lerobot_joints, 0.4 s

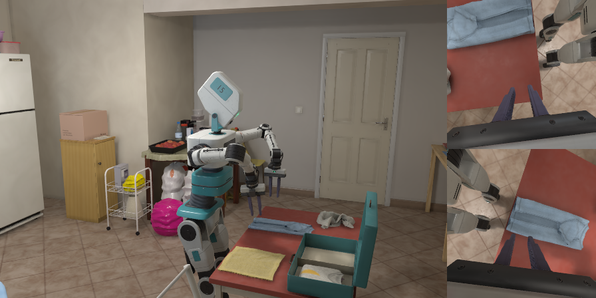R joints 108 33 -125 132 76 -52 0, 331 -87 103, 10 18 -98, 98 16 13, 34. L joints 104 59 -119 126 88 -69 -25, 359 228 112, 0 -6 -100, -100 0 0, 34. Torso joints 385. Base. Camera 860 -2086 895, -33 92 -21, 94 34 0
{"right_j1.pos": 107.6, "right_j2.pos": 33.2, "right_j3.pos": -124.7, "right_j4.pos": 131.7, "right_j5.pos": 76.2, "right_j6.pos": -52.3, "right_j7.pos": 0.1, "right_grip.pos": 26, "left_j1.pos": 103.9, "left_j2.pos": 58.6, "left_j3.pos": -118.6, "left_j4.pos": 125.5, "left_j5.pos": 87.8, "left_j6.pos": -69.1, "left_j7.pos": -24.8, "left_grip.pos": 27, "t1.pos": 384.8, "forward.pos": 0.0, "left.pos": 0.0, "turn_left.pos": 0.0}

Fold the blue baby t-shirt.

{"right_j1.pos": 108.3, "right_j2.pos": 32.5, "right_j3.pos": -124.4, "right_j4.pos": 131.4, "right_j5.pos": 85.0, "right_j6.pos": -57.7, "right_j7.pos": 5.5, "right_grip.pos": 26, "left_j1.pos": 103.9, "left_j2.pos": 58.6, "left_j3.pos": -118.6, "left_j4.pos": 125.5, "left_j5.pos": 87.8, "left_j6.pos": -69.1, "left_j7.pos": -24.8, "left_grip.pos": 27, "t1.pos": 384.8, "forward.pos": -0.1, "left.pos": 0.0, "turn_left.pos": 0.0}
